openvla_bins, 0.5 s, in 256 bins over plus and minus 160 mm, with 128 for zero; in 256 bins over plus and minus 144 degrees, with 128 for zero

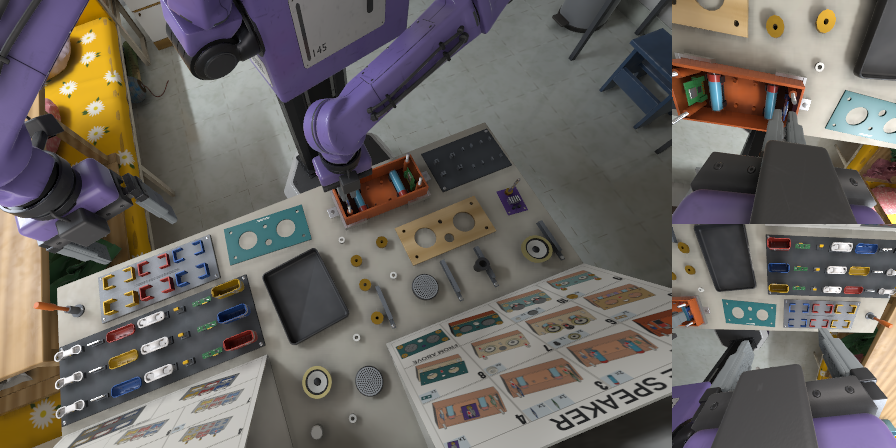R -283 12 459, 11 36 93, -83 54 -11, 94. L 23 -68 677, 11 37 92, -93 36 -3, 9. Base. Camera 685, -11 -36 -93

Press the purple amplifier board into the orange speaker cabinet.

128 128 128 128 128 128 255 188 122 108 124 115 95 86 128 128 128
